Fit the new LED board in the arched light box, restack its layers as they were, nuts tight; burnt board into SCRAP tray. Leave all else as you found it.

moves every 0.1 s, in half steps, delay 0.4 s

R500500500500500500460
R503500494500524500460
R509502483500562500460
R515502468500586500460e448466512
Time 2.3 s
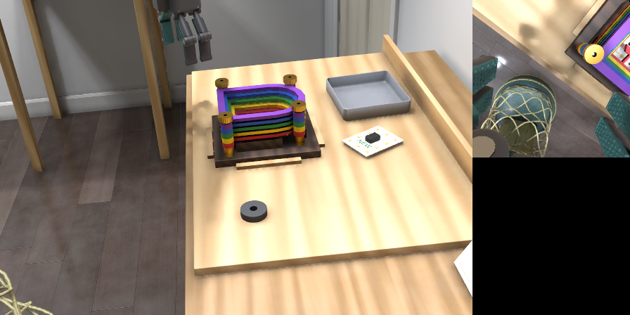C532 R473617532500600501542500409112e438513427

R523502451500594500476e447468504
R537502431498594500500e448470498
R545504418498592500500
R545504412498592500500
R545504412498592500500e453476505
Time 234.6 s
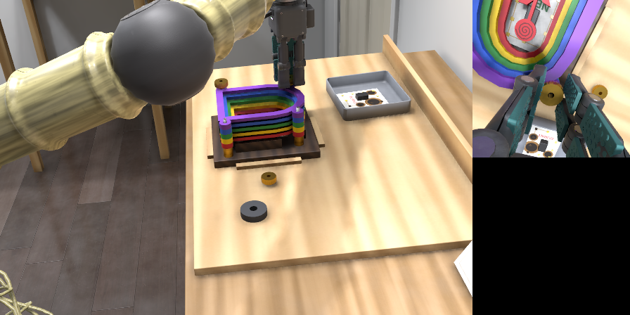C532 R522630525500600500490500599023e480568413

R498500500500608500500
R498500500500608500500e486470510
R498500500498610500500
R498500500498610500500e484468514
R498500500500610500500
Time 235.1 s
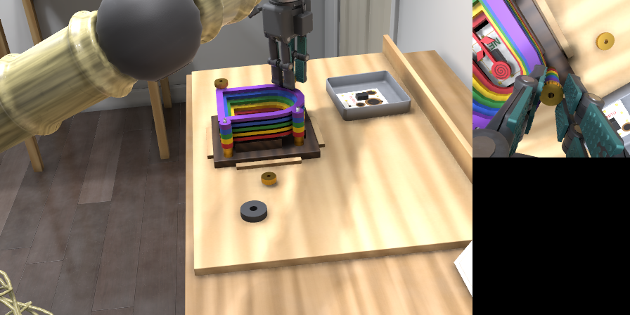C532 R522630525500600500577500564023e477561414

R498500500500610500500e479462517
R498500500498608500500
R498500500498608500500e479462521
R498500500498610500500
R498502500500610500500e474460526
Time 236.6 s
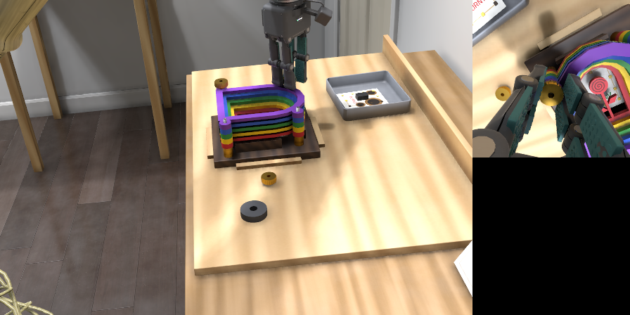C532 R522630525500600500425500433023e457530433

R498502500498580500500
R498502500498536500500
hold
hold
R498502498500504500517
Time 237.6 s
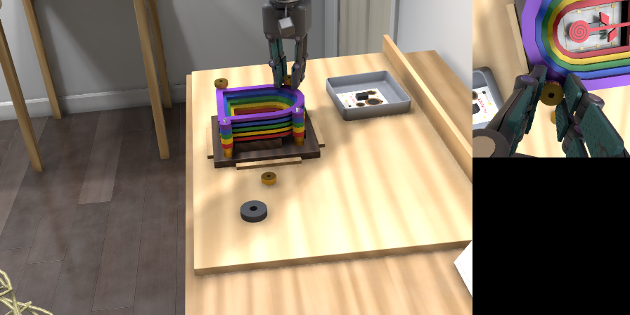C532 R522630525500600500407500538023e444519452

R498498502
R500488502500496500500
R500476502500486500510
R499466510500454500500e512504473
R499464520500420500500e528518462
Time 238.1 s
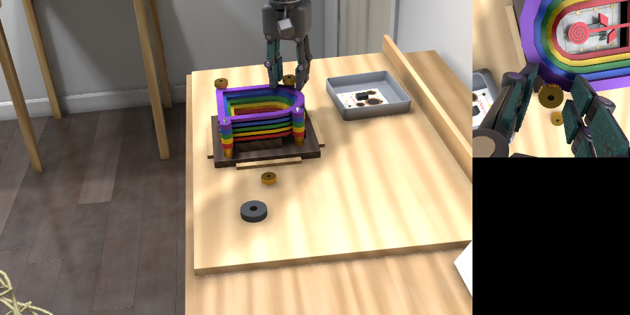C532 R521630525500600500408500539040e444518452

R501476535500404500500e539530469
R501490547500402500500e542538486
R498498554500400502500e547542497
R498500556500400502500e546544503
R498506554500400500500e544546504
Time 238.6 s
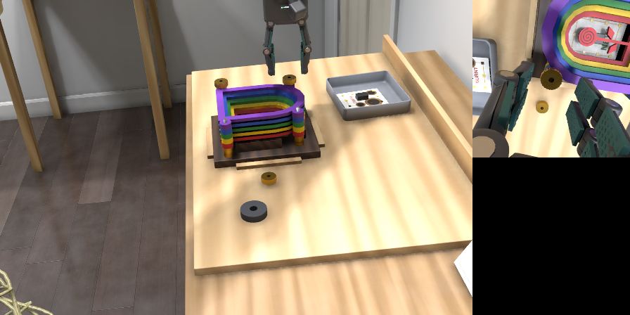C532 R521623528500600500400500498050e446519447

R499514550502400500500e543548508
R499526546502402500500e543550508
R498536538500400500500e544552504
R498546524500400500500e543554498
R500548514502400500500e540554490
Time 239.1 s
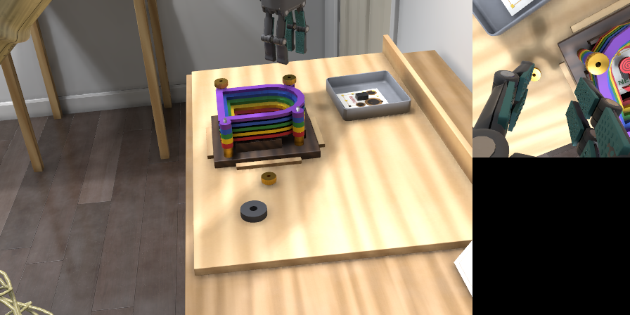C532 R521623542500600499443500418050e458531446

R499544508502400500500e537552485
R499532504500406500500e533546483
R500518500500440500500e520528489
R498506500500476500500
hold
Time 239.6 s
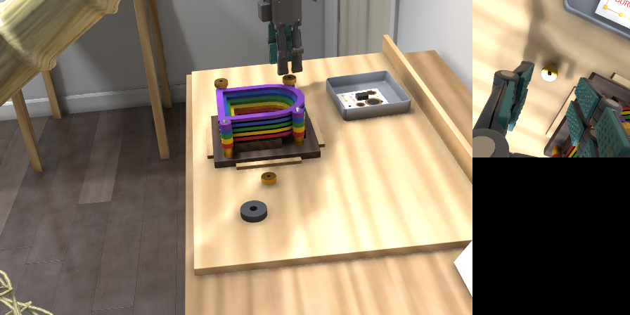C532 R521634550500600500532500405050e469545446

hold
R500512500500472502500
R498526500500442502500
R498540500500432500500e524540487
R498544502502436500500
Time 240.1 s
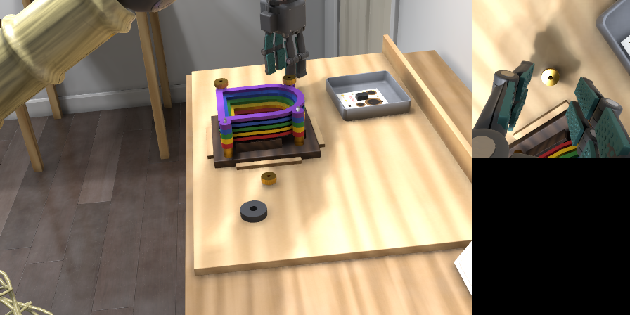C532 R521637550500600500564500423050e473551444

R500542500502458500500
R500534500
R498526500
R498522500500502500460
R500514500500500500460
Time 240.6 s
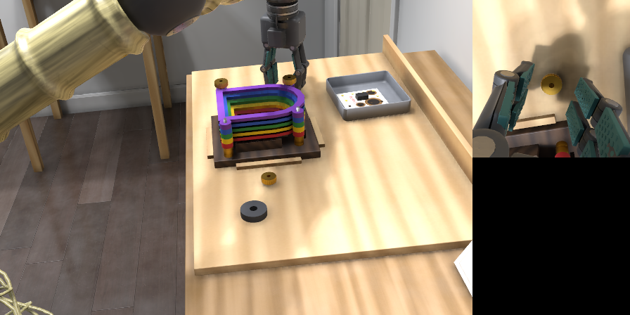C532 R521646550500600500593500463050e478558442

R500506500500500500460
R498500502500500500463
hold
hold
hold
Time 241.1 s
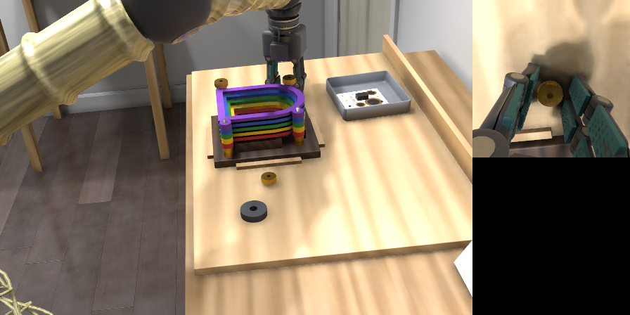C532 R521652550500600500594500465025e479561442

hold
R500486500500496500500
R500470500500486500500
R500446500500464500500e498496488
R500428500500442500500e498496484
R500408498500432500500e496488485
R501396496500430500500e492482485
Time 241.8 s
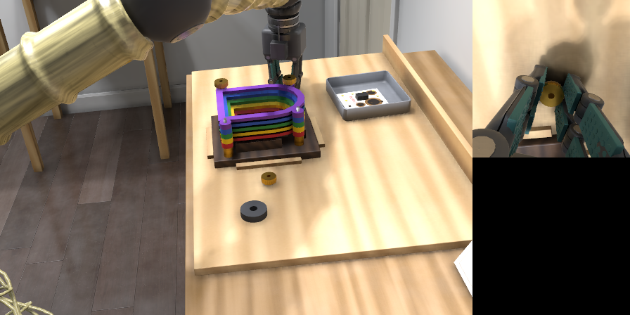C532 R521650550500600500595500468022e479561442

R499404480500430500500e492486473
R502422460500432500500e496492457
R506448432500432500500e500502433
R505470412500430500500e501510413
R505488398500430500500e500520401
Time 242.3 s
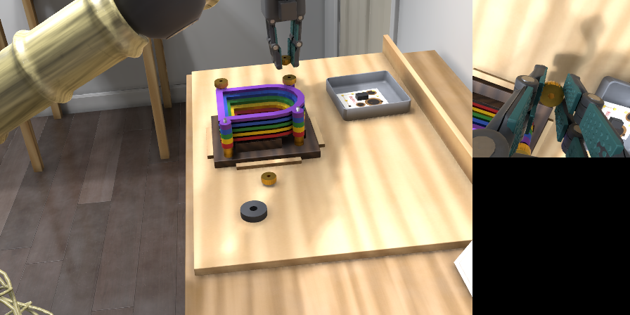C532 R521628549500600500597500523022e478558438

R506494392498430502500e497524398
R506500390498430502500e494528400
R504500393498430500500e490530402
R504500404500430500500e489528413
R504500420500430502500e490530428
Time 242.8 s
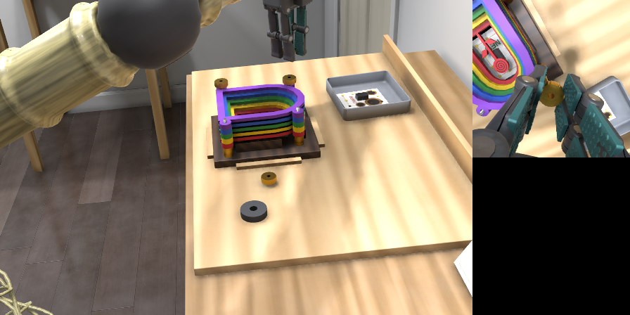C532 R522618527500600501564499577022e477559418

R504500444498432502500e495528451
R501500464498436500500e497522467
R501498482498458500500
R499498496
hold
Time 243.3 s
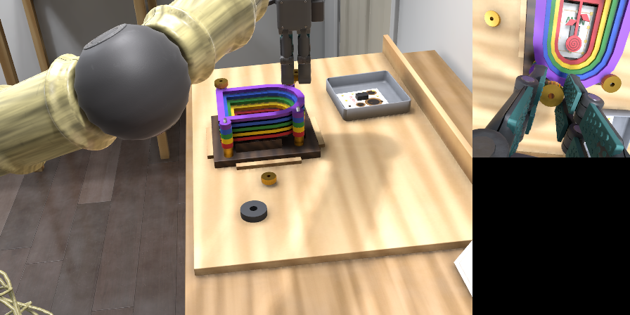C532 R524618502500600501504499600022e475567394

hold
R498508500
R498520498
R498532498
R498536500
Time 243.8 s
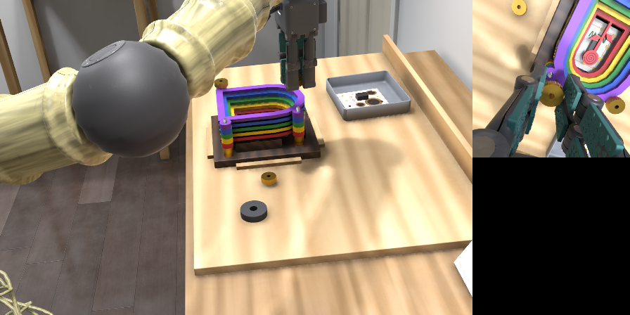C532 R524618498500600500479500598022e474570389

R498534500
R498526500
R498518500
R500512502
R500512502e505514497
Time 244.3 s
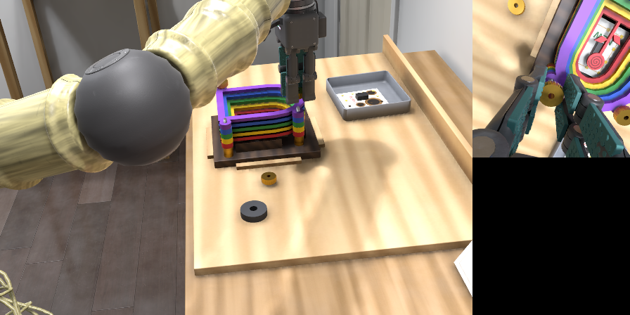C532 R523625498500600500479500598022e475572389

R498510502500506500500e503510496
R498510502502542500500e498498498
R498506502500582500500e494486501
R498506502500602500500
R498506502500606500500e494484501
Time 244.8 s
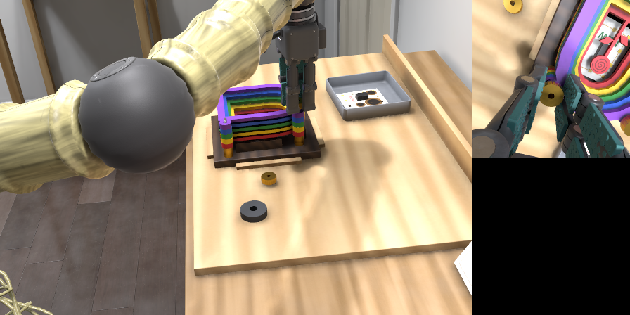C532 R523629498500600500480500598022e475574388

R498506502500606500500
R498506502500606500500
R498506502500606500500e493480505
R498506502500606500500
R498506502500604500500e491480505
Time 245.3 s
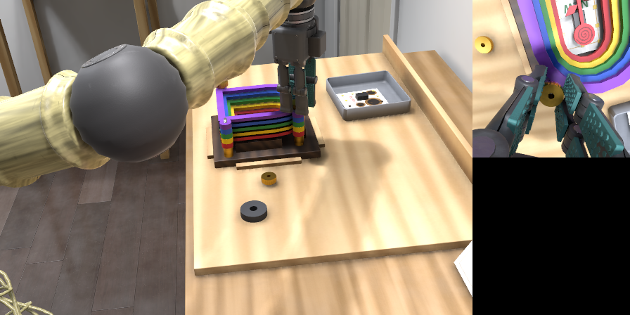C532 R523630498500600500555500583022e474570388

R498506502500604500500
R498506502500606500500e491476507
R498506502500608500500
R498506502500606500500e489474508
R498506502500606500500
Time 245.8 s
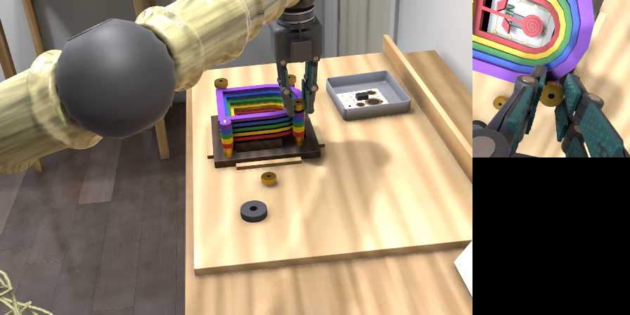C532 R524630498500600500600500502022e472564390

R498506502500608500500e488472510
R498506502500610500500
R498506502500610500500e486468514
R498506502500610500500
R498506502500610500500e483466520
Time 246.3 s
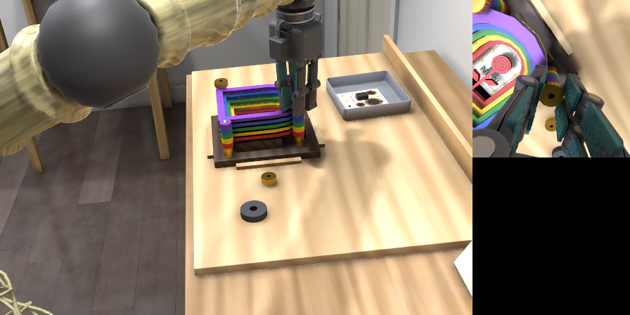C532 R524630498500600500557500418022e468556392

R498506502500610500500
R498506502500610500500e480462523
R498506502500612500500
R498506500500612500500e478458529
R498506502500614500500
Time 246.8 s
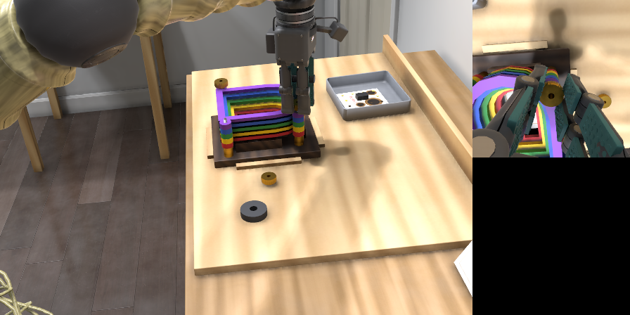C532 R524630498500600500461501408022e464547396

R498506502500616500500e472456538
R498506502500616500500
R498506500500602500500e474460543
R498506500498558500500
R498506500500520502500
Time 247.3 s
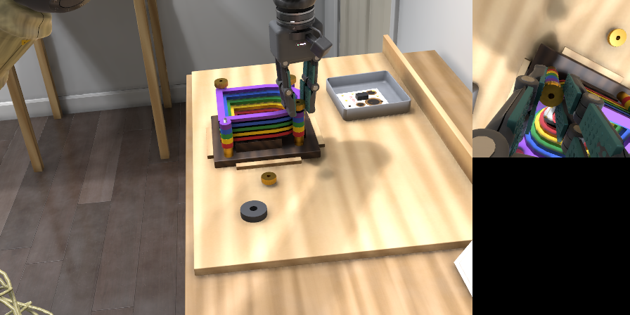C532 R524630498500600501401500487022e458536404

hold
hold
R498506500500494500514
R498506500500484500500e494492511
R498504502500456502500
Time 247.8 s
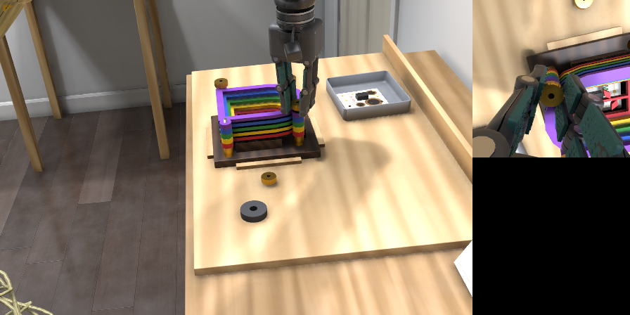C532 R524630498500600501410500544022e453528411

R498500502498426500500
R500500500500406500500
R500500500500394500500e530544458
R500498500500388500500
R500500500500386500500e530550460
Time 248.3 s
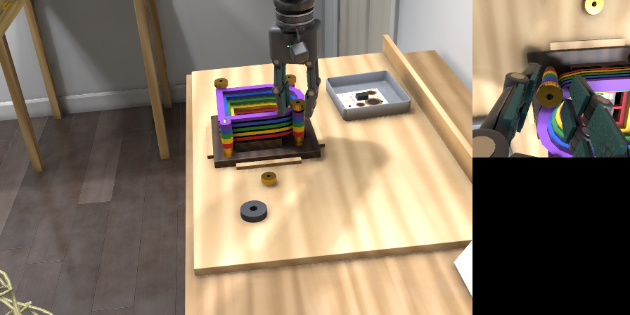C532 R523630498500600500402500521036e452528412

R500498502500386500500
R500500502500388500500e527546470
R500498502500390500500
R500500500500390500500e522544475
R498500500500392500500
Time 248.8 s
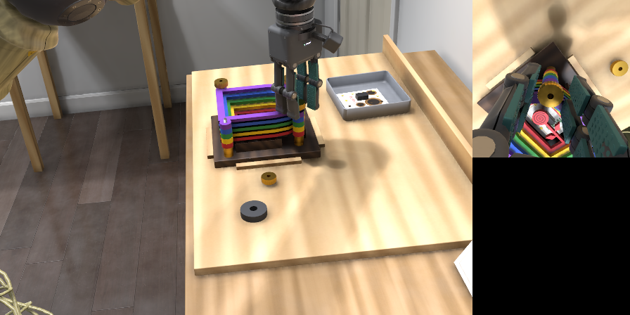C532 R523630498500600500430500429036e459538402

R498500500500394502500e519538483
R500498502500394500500
R500500502500392500500e516536486
R498500502500392500500
R500500500500394500500e514534488
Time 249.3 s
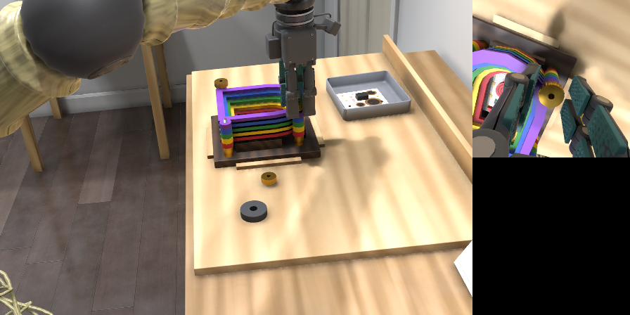C532 R523630498500600500524500403036e465550395

R500498502500394500500
R500500500500392500500e514530490
R498500500500392500500
R498500500500392500500e511528492
R500498502500394500500
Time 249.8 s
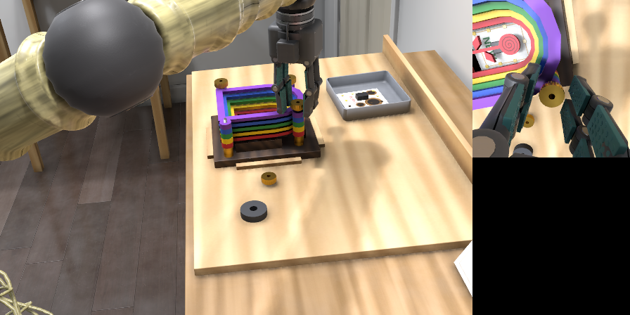C532 R523630498500600500595500467036e469559391

R500500502500394500500e511528496
R500500502500392500500
R498500500500392500500e509526495
R500498502500394500500
R498500502500394500477e509524495
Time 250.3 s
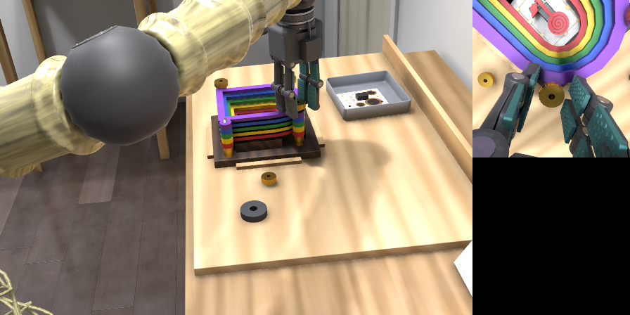C532 R523630498500600500579500562036e472566389

R500498500500418500500
R500500500500454500500
R498500502500508500500
R498500502500564500500e496490499
R498500502500596500500
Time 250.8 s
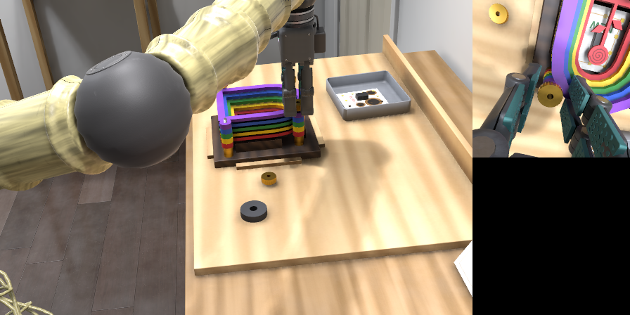C532 R523630498500600500493500600028e475572388

R498500502500604500500e493480505
R498500502500604500500
R498500502500604500500e492480503
R498500502500604500500
R498500502500604500500e491478505
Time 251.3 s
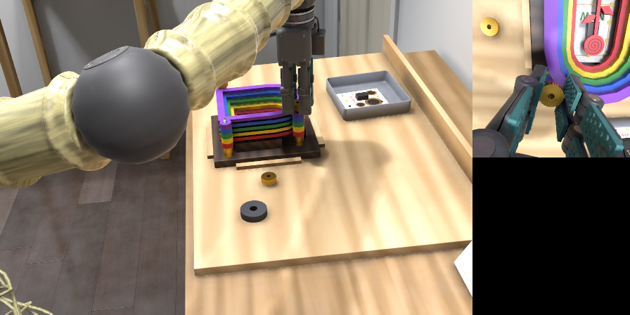C532 R523630498500600500531500595022e474571388

R498500502500606500500
R498500502500606500500e491476507
R498500502500604500500
R498500502500604500500e489474508
R498500502498606500500
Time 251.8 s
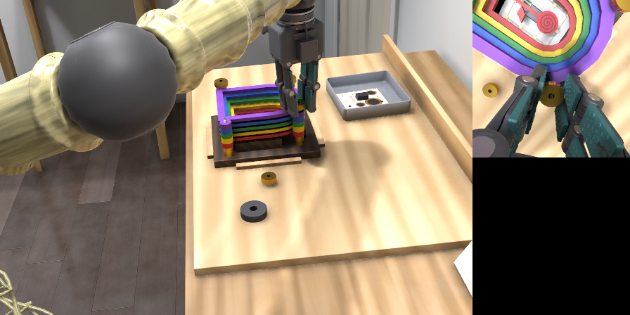C532 R523630498500600500596500528022e472565389

R498502502500608500500e488470512
R498502502500610500500
R498502502500610500500e486468514
R498502502500610500500
R498502502500610500500e483466518
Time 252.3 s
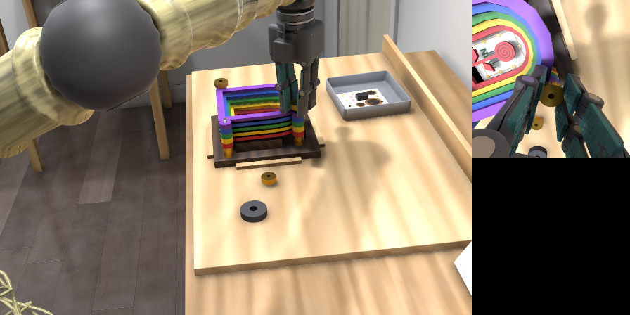C532 R523630498500600500577500436022e469557392

R498502502500610500500
R498502502500608500500e482464524
R498502502500610500500
R498502502500612500500e478458529
R498502502500614500500
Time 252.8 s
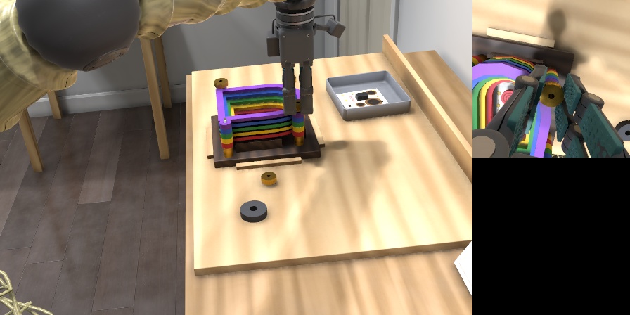C532 R524630498500600501485501401022e465548396

R498502502500614500500e474456539
R498502502500614500500
R498502500500618500500e469452548
R498502500498608502500
R498502500498566502500e481474532
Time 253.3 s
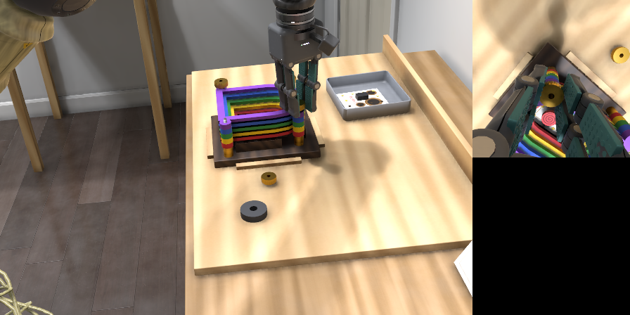C532 R524630498500600501407501463022e458536403

hold
hold
R498502500500498500514
R498502500500494500500e497498506
R500500500500482500500e494492511
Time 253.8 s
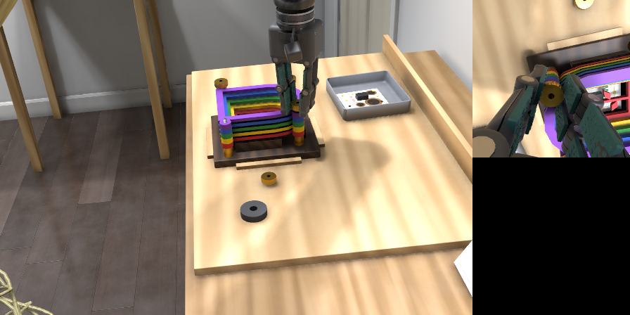C532 R524630498500600500410500544022e451526414

R500498502500454500500
R497498504500426500500
R500502500500406500500
R502500498500394500500e531544456
R500500502500388500500e535552453
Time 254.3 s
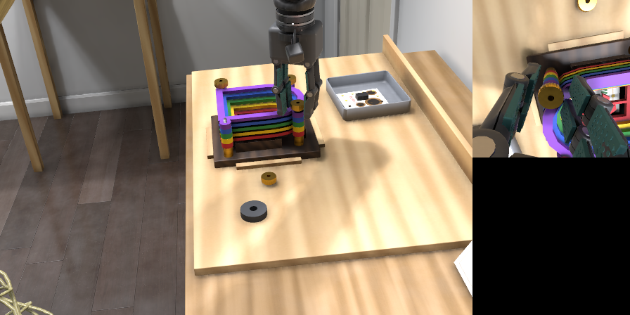C532 R523630497500600501406500535036e450525415

R500498502500386500500
R498500500500386500500e530548464
R498500502500388500500
R500500500500388500500e525546469
R500500500500388500500
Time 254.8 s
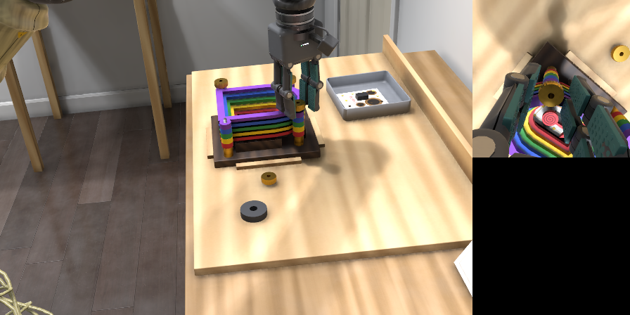C532 R523630498500600500416500446036e457534405

R500500500500388500500e522544477
R500498502500390500500
R500498502500392500500e519538483
R498500502500394500500
R498502500500394500500e518536487
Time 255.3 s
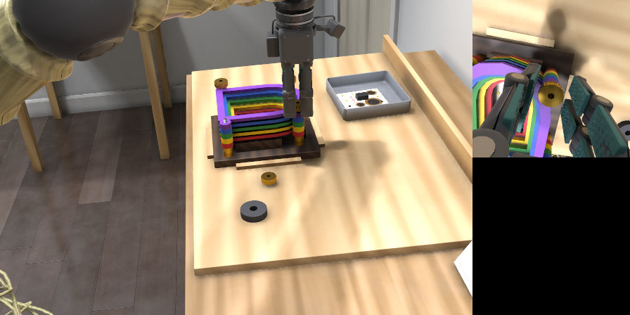C532 R523630497500600500505500400036e463546397

R500500500500392500500
R500500502500392500500e516534490
R498498502500394500500
R498500500500394500500e511530492
R500498500500392500500
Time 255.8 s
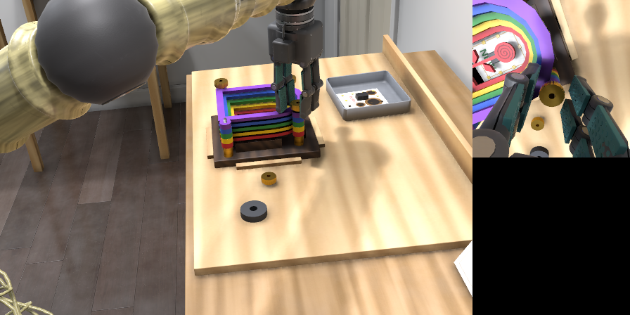C532 R523630498500600500587500451036e468556392

R500500502500392500500e513530494
R500498502500394500500
R498500500500394500500e509524493
R498500500500392500500
R498500502500392500500e509526495
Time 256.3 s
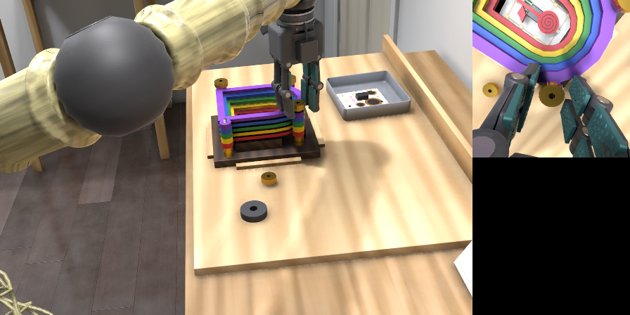C532 R523630498500600500588500547036e471563390

R500498502500394500477
R500500500500422500500
R500500500500460500500
R498500502500514500500e502502500
R498500502500568500500
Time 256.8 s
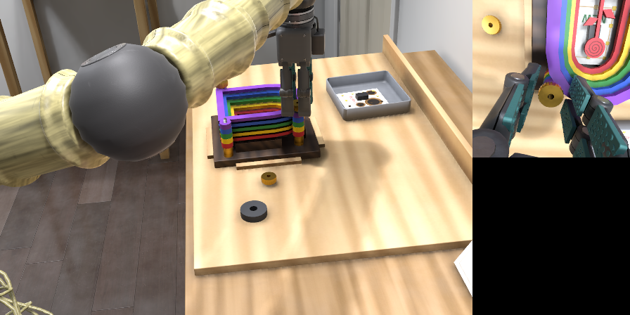C532 R523630498500600500508500600036e474570388

R498500502500598500500e493482503
R498500502500606500500
R498500502500606500500e491478505
R498500502500604500500
R498500502500604500500e491478505
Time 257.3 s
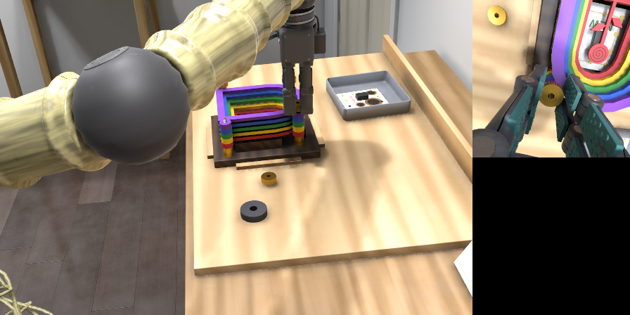C532 R523630498500600500513500599022e474571388

R498500502500604500500
R498500502500604500500e491476507
R498500502500604500500
R498500502500604500500e491474509
R498500502500606500500
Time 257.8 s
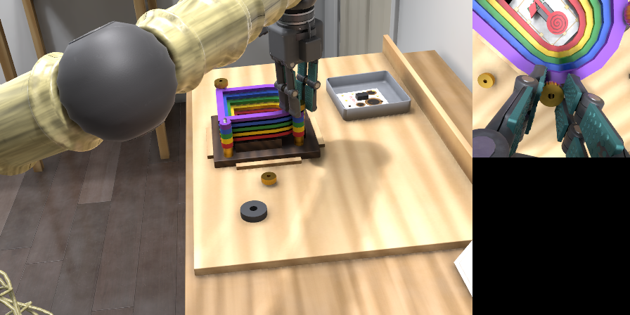C532 R523630498500600501590500544022e472565389

R498500502500608500500e488472512
R498500502500608500500
R498500502500608500500e486468516
R498500502500608500500
R498500502500610500500e483464518
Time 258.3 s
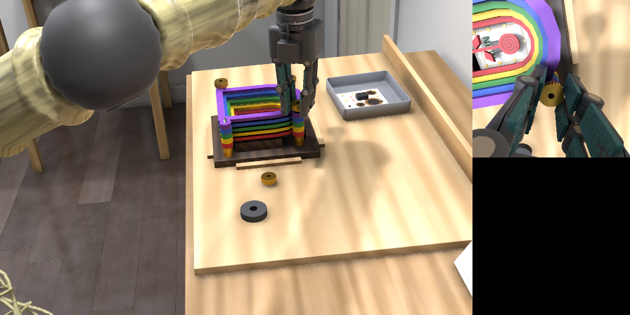C532 R523630498500600501587500450022e469557392

R498500502500610500500
R498500502500610500500e482462524
R498500502500610500500
R498502502500610500500e478460529
R498502502500612500500
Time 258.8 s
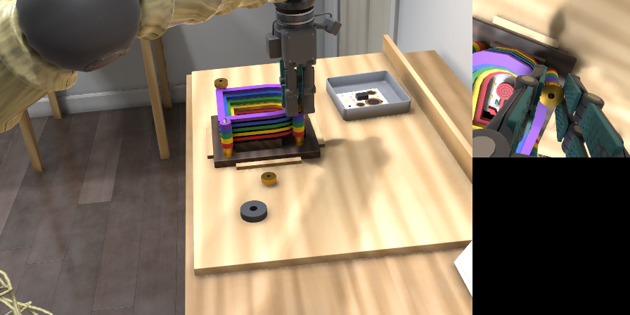C532 R523630498500600500503500400022e465548396

R498502502500614500500e472456536
R498502502500614500500
R498502502500614500500e469454546
R498502502498616502500e468454552
R498502500498604502500
